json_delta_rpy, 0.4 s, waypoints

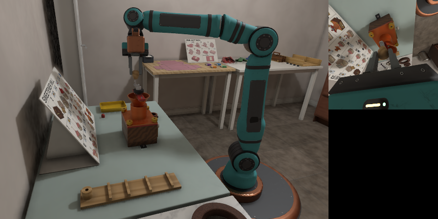R 577 -237 269, 15 38 -91, -93 36 0, 29. Base. Camera 957 650 506, -47 -79 -39, -87 50 4

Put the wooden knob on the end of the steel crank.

{"arm": {"position": {"x": 1.3, "y": -2.5, "z": -1.8}, "rotation": {"roll": 4.2, "pitch": -1.0, "yaw": 0.0}, "grip": 0.19}, "base": {"forward": 0.0, "left": -0.1, "turn_left": 0.0}}
